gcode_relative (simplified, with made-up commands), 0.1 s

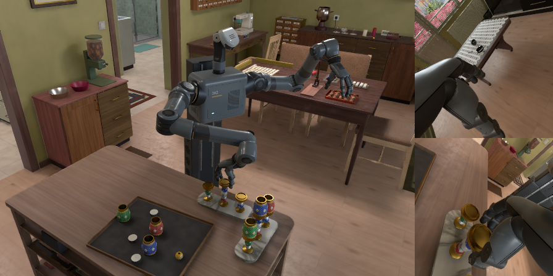R 468 -204 149, 0 0 -100, -99 -16 0, 59, tips 17 9 124, 27 84 125, 6 84 125, -13 40 66. L 423 462 449, 0 0 -100, -100 0 0, 96, tips 17 13 122, 29 -106 123, 6 -107 125, -18 -107 121. Camera 1441 -857 1020, -76 43 -49, 49 87 2

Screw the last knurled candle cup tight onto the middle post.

T1 G91 G1 X0.0 Y0.0 Z0.0 A0.0 B0.0 C0.0 S55.3
T1 M100 (thumb) -0.3 3.0 0.0
T1 M100 (index) -0.5 -2.2 0.0
T1 M100 (middle) 0.0 -3.3 -0.5
